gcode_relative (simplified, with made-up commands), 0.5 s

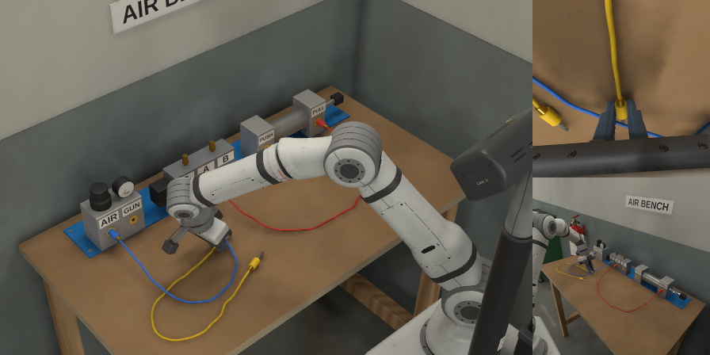R 551 272 16, 9 -41 -91, 98 21 1, 14. Base. Camera -517 1037 1314, 58 -50 -64, -64 -77 1

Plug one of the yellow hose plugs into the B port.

G91 G1 X-6.4 Y31.9 Z10.2 A0.1 B0.0 C0.9 S0.0
